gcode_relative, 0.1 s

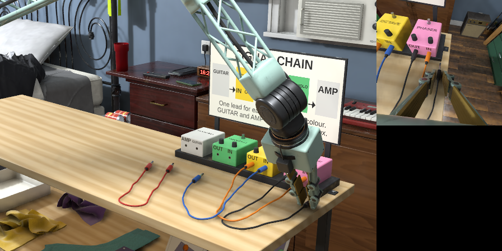R 825 612 30, -2 53 -85, 100 4 0, 23. Camera 1455 -648 640, -61 74 -29, 77 64 1

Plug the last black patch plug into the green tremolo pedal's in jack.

G91 G1 X-0.1 Y-0.4 Z-0.2 A0.0 B0.0 C0.0 S0.4
